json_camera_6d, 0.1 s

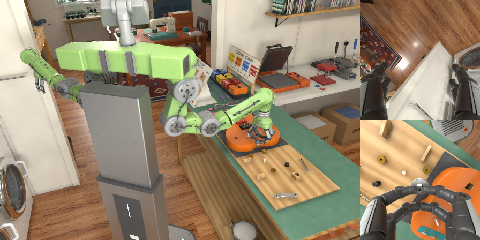R 417 104 1425, 5 85 52, -76 -30 57, 9, tips 19 -12 131, 18 12 130, -18 6 131, -18 -5 131. L -825 -241 1726, -2 43 90, -45 80 -39, 126, tips 18 74 147, 18 -74 147, -18 -74 147, -18 74 147. Base. Camera 966, -5 -85 -52
{"right": {"position": [0.417, 0.104, 1.425], "rotation": [-0.647, 0.426, -0.633, -0.761, -0.303, 0.574], "gripper": 0.009, "thumb": [0.019, -0.012, 0.131], "index": [0.018, 0.012, 0.130], "middle": [-0.018, 0.006, 0.131], "ring": [-0.018, -0.005, 0.131]}, "left": {"position": [-0.825, -0.241, 1.726], "rotation": [0.893, 0.412, -0.182, -0.450, 0.801, -0.394], "gripper": 0.126, "thumb": [0.018, 0.074, 0.147], "index": [0.018, -0.074, 0.147], "middle": [-0.018, -0.074, 0.147], "ring": [-0.018, 0.074, 0.147]}, "base": [0.000, 0.000, 0.000]}

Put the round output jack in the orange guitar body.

{"right": {"position": [0.382, 0.085, 1.460], "rotation": [-0.646, 0.424, -0.635, -0.762, -0.311, 0.568], "gripper": 0.000, "thumb": [0.019, -0.004, 0.126], "index": [0.018, 0.000, 0.123], "middle": [-0.018, -0.008, 0.122], "ring": [-0.018, 0.009, 0.122]}, "left": {"position": [-0.826, -0.241, 1.726], "rotation": [0.893, 0.412, -0.183, -0.450, 0.801, -0.394], "gripper": 0.126, "thumb": [0.018, 0.074, 0.147], "index": [0.018, -0.074, 0.147], "middle": [-0.018, -0.074, 0.147], "ring": [-0.018, 0.074, 0.147]}, "base": [0.000, 0.000, 0.000]}
